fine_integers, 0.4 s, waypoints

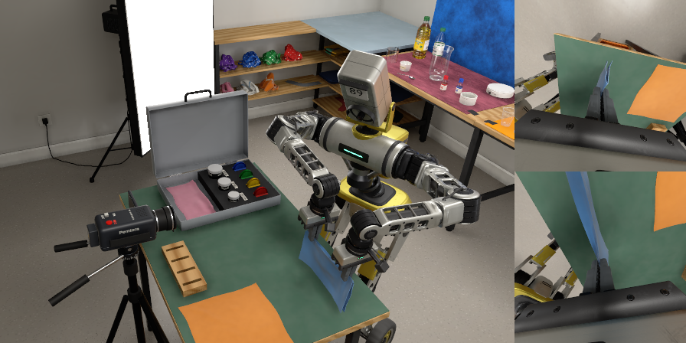R 427 81 160, -7 -15 -99, 92 -39 -1, 3. L 496 247 159, -6 -16 -99, 92 -39 1, 3. Base. Camera 1418 710 1130, -63 -55 -54, -67 74 3
42679,8059,16027,25374,16816,-2226,290,49641,24667,15877,25277,16777,-2143,254,0,0,0

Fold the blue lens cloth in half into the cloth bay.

42653,8075,19634,25371,16810,-2258,0,49660,24696,19491,25299,16782,-2149,502,-1,-2,0
